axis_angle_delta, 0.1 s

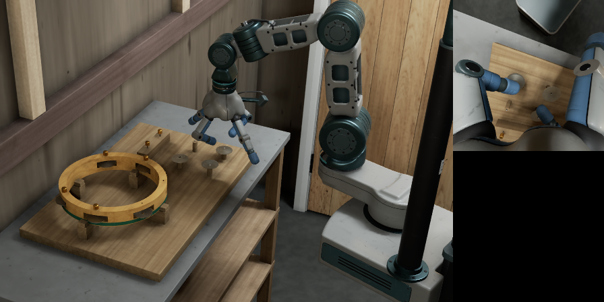R 510 121 935, -1 0 -100, 16 99 0, 46, tips 0 -32 128, 124 0 138, 0 33 128, -124 0 138. Camera -557 1405 1928, 54 -66 -52, -76 -65 4

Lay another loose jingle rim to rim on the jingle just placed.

position: 0.5 -2.3 -1.7; rotation: -0.86 -0.44 -0.27 0.3; thumb: 0.0 0.0 0.0; index: 0.0 0.0 0.0; middle: 0.0 0.0 0.0; ring: 0.0 0.0 0.0
